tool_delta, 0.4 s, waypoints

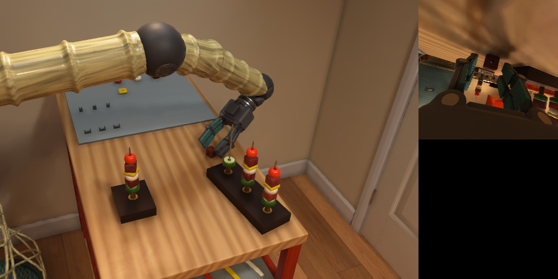R 50 767 1028, -59 52 -61, 72 0 -69, 52. Base. Camera 803, 3 59 81, 100 -5 0

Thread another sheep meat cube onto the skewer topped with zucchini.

R501500500500500500472 B500500500
